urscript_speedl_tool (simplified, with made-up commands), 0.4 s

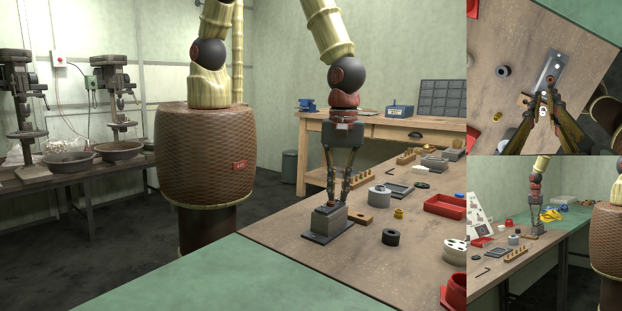R 254 267 716, 0 100 -1, -95 0 30, 14. Base. Camera 1174, 0 23 97, 100 1 0

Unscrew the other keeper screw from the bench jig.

speedl(in_tool([0.006, -0.014, 0.000, 0.02, 0.00, 2.21]), a=5)
rq_move(228)
set_base([0.000, 0.000, 0.000])
